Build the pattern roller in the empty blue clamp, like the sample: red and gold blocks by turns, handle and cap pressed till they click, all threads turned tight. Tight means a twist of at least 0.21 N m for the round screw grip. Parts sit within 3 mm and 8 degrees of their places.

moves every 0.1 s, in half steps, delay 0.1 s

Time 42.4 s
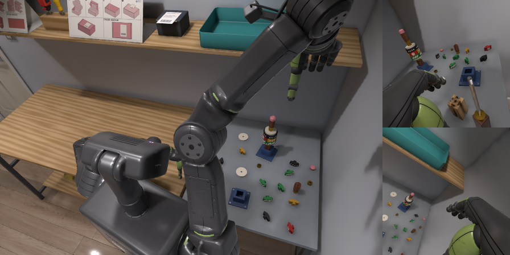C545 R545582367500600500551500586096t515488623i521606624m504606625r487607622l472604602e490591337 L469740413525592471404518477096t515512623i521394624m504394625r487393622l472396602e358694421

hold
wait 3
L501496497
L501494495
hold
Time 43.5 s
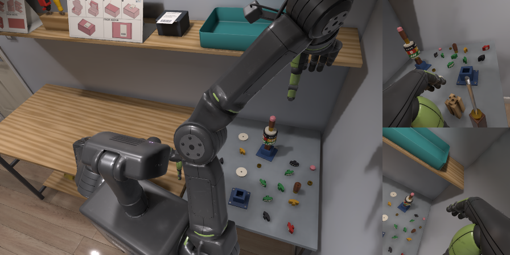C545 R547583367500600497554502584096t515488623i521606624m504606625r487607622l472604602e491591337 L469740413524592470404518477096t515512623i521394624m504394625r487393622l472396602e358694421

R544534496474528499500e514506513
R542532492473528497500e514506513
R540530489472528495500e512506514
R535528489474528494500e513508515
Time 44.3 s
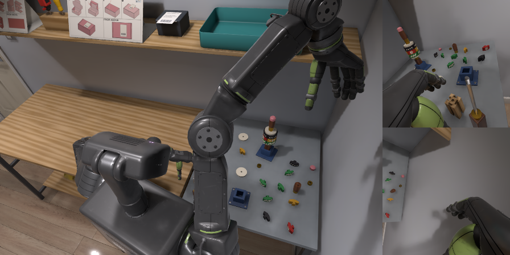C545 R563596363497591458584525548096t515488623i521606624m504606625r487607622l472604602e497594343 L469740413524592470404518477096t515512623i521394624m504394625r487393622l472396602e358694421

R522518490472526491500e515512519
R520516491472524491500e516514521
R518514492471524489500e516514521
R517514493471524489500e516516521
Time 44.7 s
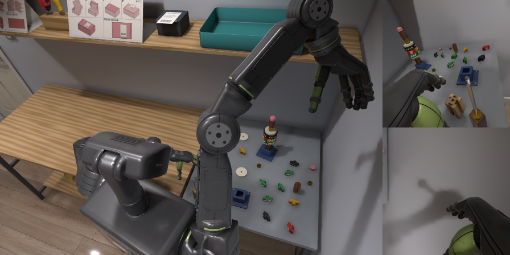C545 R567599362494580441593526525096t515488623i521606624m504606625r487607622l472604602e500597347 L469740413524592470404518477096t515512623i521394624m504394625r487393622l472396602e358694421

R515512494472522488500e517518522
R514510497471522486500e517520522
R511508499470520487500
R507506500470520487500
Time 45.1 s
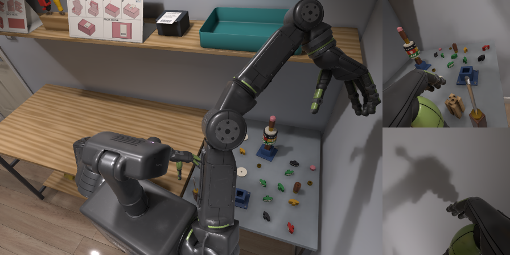C545 R569601361490566426598520504096t515488623i521606624m504606625r487607622l472604602e504601352 L469740413524592470404518477096t515512623i521394624m504394625r487393622l472396602e358694421

R505506504470520485500
R503506505469518483500
R501504506469518483500e509546543
R499504510469518483500
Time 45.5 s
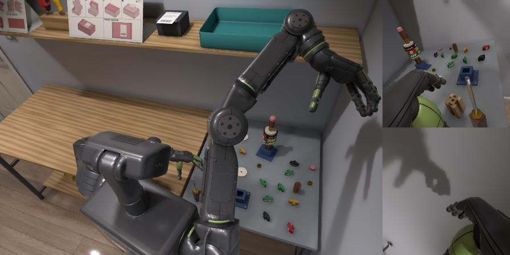C545 R570602362485550415599506487096t515488623i521606624m504606625r487607622l472604602e505609361 L469740413524592470404518477096t515512623i521394624m504394625r487393622l472396602e358694421

R499506514469516483500
R498504517469514483500e515552535
R495504519469514483500 L501498497
R491506521468512481500
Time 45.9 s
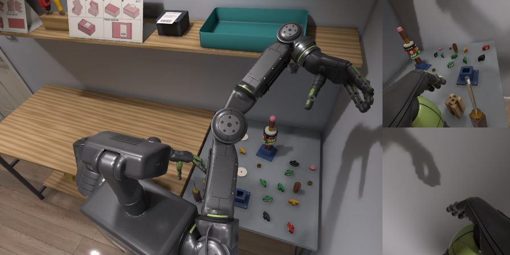C545 R569602367480532407596489476096t515488623i521606624m504606625r487607622l472604602e508620369 L469740413524592470404518477096t515512623i521394624m504394625r487393622l472396602e358694421

R491508524470512480500
R488508528470510480500
R487510530467510479500e515560526
R485512534467508479500e513566527
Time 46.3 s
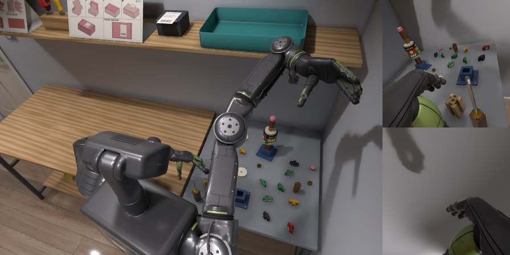C545 R566604374476510404590465474096t515488623i521606624m504606625r487607622l472604602e509631375 L469740413524592470404518477096t515512623i521394624m504394625r487393622l472396602e358694421

R484516537469508478500e515566522
R482516538469506478500e514562517
R482520540467504479500e513562515
R478522542467504479500e516562512
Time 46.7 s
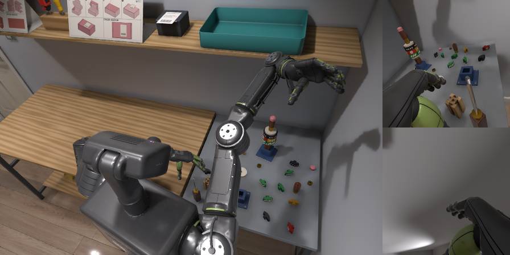C545 R562607383473494404583448480096t515488623i521606624m504606625r487607622l472604602e511645379 L469740413524592470404518477096t515512623i521394624m504394625r487393622l472396602e358694421

R476524543469504478500e516560504
R475530544469502478500e516560504
R473532545469500478500e513556502
R472534544470498480500e509552504
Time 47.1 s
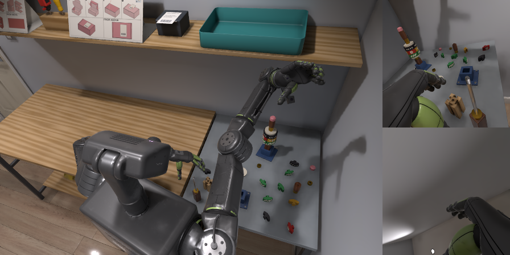C545 R557612394469476408573432493096t515488623i521606624m504606625r487607622l472604602e514658380 L469740413524592470404518477096t515512623i521394624m504394625r487393622l472396602e358694421

R482520524480500486500e512532500
hold
hold
hold
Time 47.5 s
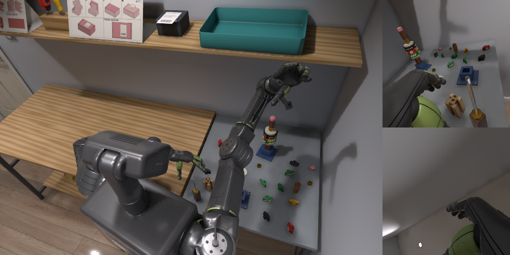C545 R554615398468470410568427499096t515488623i521606624m504606625r487607622l472604602e514662380 L469740413524592470404518477096t515512623i521394624m504394625r487393622l472396602e358694421

hold
hold
R501498495
R506498494497502502500
R516498491490506503500
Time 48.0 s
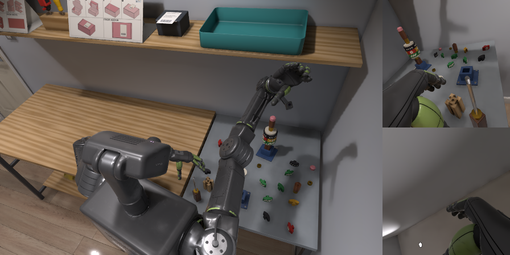C545 R555615398467470411569427499096t515488623i521606624m504606625r487607622l472604602e515662380 L469740413524592470404518477096t515512623i521394624m504394625r487393622l472396602e358694421

R527498491484510504500
R538498490478516506500
R547500489473522509500
R552500491467526510500e537546484
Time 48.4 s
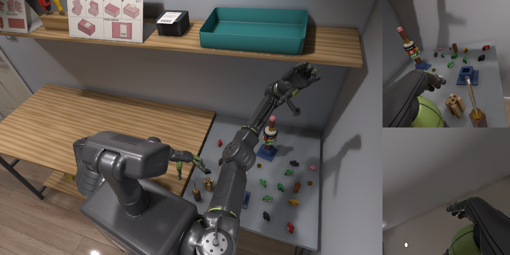C545 R563614398458452423573432503096t515488623i521606624m504606625r487607622l472604602e518668379 L469740413524592470404518477096t515512623i521394624m504394625r487393622l472396602e358694421

R556498493459530512500e540558482
R558500497453536511500e539564471
R557504502449542511500e539564468
R553510509444546511500e540574461
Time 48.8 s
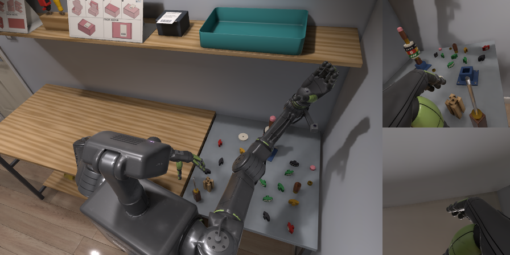C545 R574614399447429454578438505096t515488623i521606624m504606625r487607622l472604602e527681374 L469740413524592470404518477096t515512623i521394624m504394625r487393622l472396602e358694421

R548516516441550510500e538578453
R542524525438554508500e537580444
R533534534435558503500e534580435
R522548543433558499500e532580427
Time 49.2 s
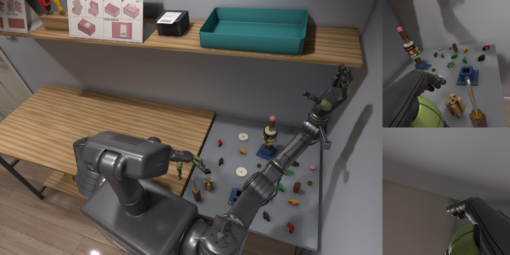C545 R583619408444418513582443499096t515488623i521606624m504606625r487607622l472604602e535699362 L469740413524592470404518477096t515512623i521394624m504394625r487393622l472396602e358694421

R513564548432560498500e527578418
R502580552432558493500e523572411
R493598552433556488500e519564408
R482616549433554483500e516556403
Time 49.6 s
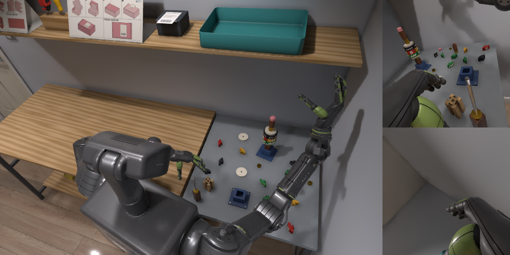C545 R585637421459444572577437495096t515488623i521606624m504606625r487607622l472604602e540715343 L469740413524592470404518477096t515512623i521394624m504394625r487393622l472396602e358694421

R472632544433550479500e512548401
R461648536431544475500e510540400
R452664525431538472500e507532399
R445668508435532470500
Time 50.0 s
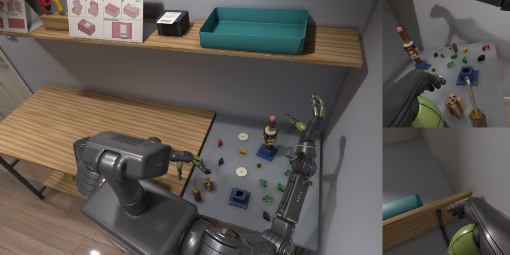C545 R577671431483494598564423507096t515488623i521606624m504606625r487607622l472604602e541724321 L469740413524592470404518477096t515512623i521394624m504394625r487393622l472396602e358694421

R442666492437526471500
R440658476440520472500e503506413
R439648466444516474500e502502423
R441632458450510478500e502496432
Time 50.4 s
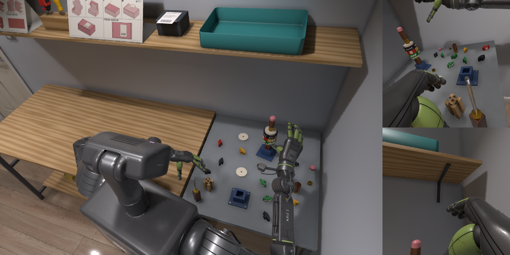C545 R565708427503540592551420533096t515488623i521606624m504606625r487607622l472604602e541727302 L469740413524592470404518477096t515512623i521394624m504394625r487393622l472396602e358694421

R447614452456506479500e502490439
R453594451462504482500e503488450
R461574456469502486500
R469556462476502491500
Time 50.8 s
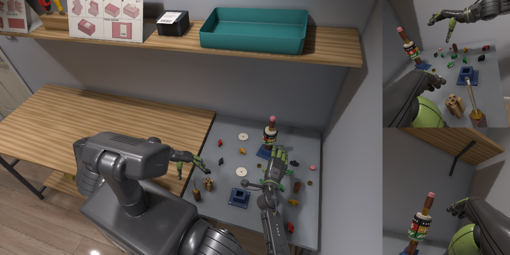C545 R556731416514563577542426553096t515488623i521606624m504606625r487607622l472604602e541725290 L469740413524592470404518477096t515512623i521394624m504394625r487393622l472396602e358694421

R478536473484500493500
R488518486492500498500
R497504495497500499500
R499498498
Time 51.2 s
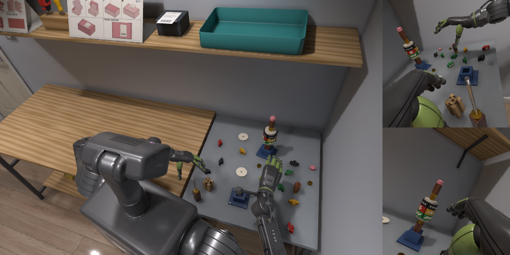C545 R553736412516568572540429558096t515488623i521606624m504606625r487607622l472604602e541724287 L469740413524592470404518477096t515512623i521394624m504394625r487393622l472396602e358694421

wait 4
R499496498
hold
R498496497
hold
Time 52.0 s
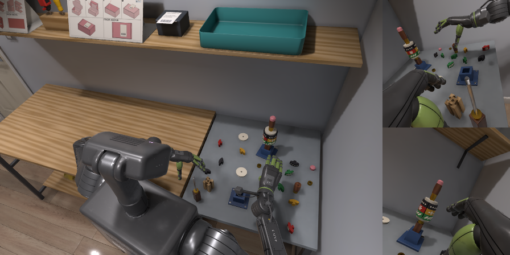C545 R553736412516568572540429558096t515488623i521606624m504606625r487607622l472604602e541724287 L469740413524592470404518477096t515512623i521394624m504394625r487393622l472396602e358694421

hold
hold
Rm500497500
Ri498500500m500480498r500487501l500497502
Ri496500500m500453483r500460494l502476507
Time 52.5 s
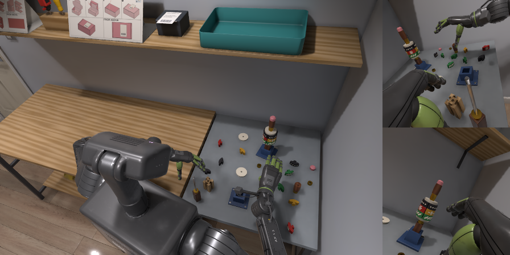C545 R553736412516568572540429558096t515488623i521606624m504599625r488603622l472604603e541724287 L469740413524592470404518477096t515512623i521394624m504394625r487393622l472396602e358694421

Ri495500500m502445459r502440468l506444494
Rm503463455r503451451l507440465
Ri498500500m502486469r503478455l504464454
Rl501493468
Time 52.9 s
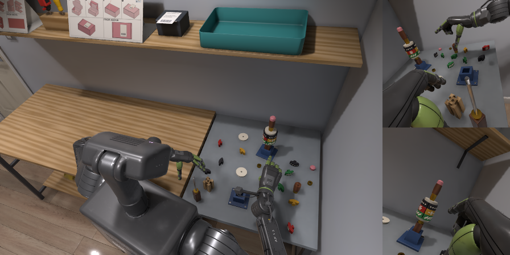C545 R553736412516568572540429558072t515488623i516604624m506544578r490540575l479537574e541724287 L469740413524592470404518477096t515512623i521394624m504394625r487393622l472396602e358694421

Rm500499496r500500492l500501487
Rr500500497l501500495
Rl501500498
Rl500500499 Li501500500r500513502l500503502
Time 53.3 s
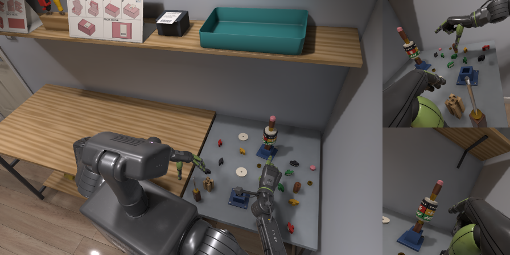C545 R553736412516568572540429558072t515488623i515606624m506543574r490540566l479538561e541724287 L469740413524592470404518477096t515512623i521394624m504394625r487393622l472396602e358694421

Rl500501499 Li502500500m501500500r500540494l502524507
Li502500500m502500500r502561468l506556494
Lr503549450l507560465
Lr502522455l504536454
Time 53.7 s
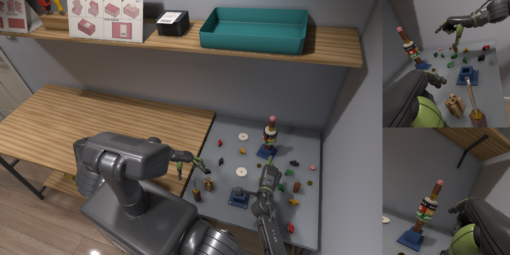C545 R553736412516568572540429558072t515488623i515606624m506543574r490540566l479539560e541724287 L469740413524592470404518477096t515512623i523394624m506394625r489456591l478453595e358694421

Ll501508466
Ll500499489
Rt500502501i500498501 L499498498500498500500t500498501i500503501m500502500r500500497l501499495
R512504500498504501500t500512502i500489502 L501508490494492501500t500488501i500515501m500512500
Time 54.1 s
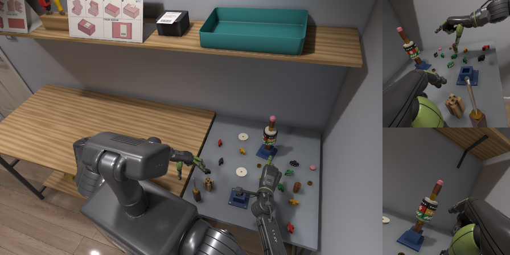C545 R553736412516568572540429558071t515488623i515605624m506543574r490540566l479539560e541724287 L469740413524592470404518477096t515512623i523395625m506394625r490460567l479462562e358694421

R530512499496512505500t500512501i500488501 L504522479484482504500t500489501
R557520502490528515500t500512501i500490500 L509540463472468507500t500487500i501511500m500512500
R582526506483546523500i500494499 L512556452460456507500t500488500i501510500m500512500
R598532511481558532500i500491499e503510574 L511556459464460505500t500487500i500511500m500512500
